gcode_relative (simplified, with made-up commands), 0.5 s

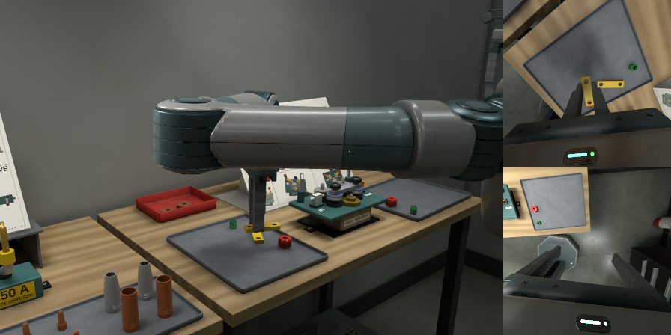R 433 -348 322, 0 0 -100, 0 -100 0, 128. L 452 409 69, 0 0 -100, 98 -21 0, 21. Base. Camera -433 881 499, 85 -44 -29, -46 -89 1

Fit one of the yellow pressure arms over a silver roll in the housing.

T1 G91 G1 X0.2 Y-0.4 Z-0.2
T2 G91 G1 X49.1 Y-105.8 Z66.4 A0.0 B0.0 C0.0 S0.4
